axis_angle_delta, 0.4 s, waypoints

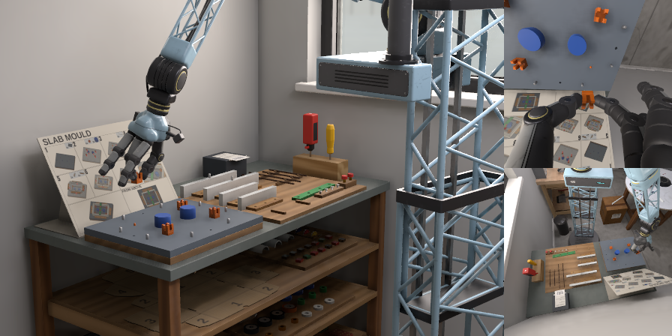R 581 495 1044, 24 20 -95, -29 95 13, 16, tips 0 -20 175, 30 94 176, 0 19 178, -30 108 170. Base. Camera -1216 1608 1543, 75 -63 -23, -64 -76 -1

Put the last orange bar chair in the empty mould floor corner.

position: -0.9 2.0 -6.8; rotation: 0.11 -0.11 -0.99 1.5; gripper: 0.1; thumb: 0.0 1.6 -0.7; index: 0.0 0.0 0.0; middle: 0.0 -2.5 -1.1; ring: 0.0 0.1 0.0
base: 0.0 0.0 0.0
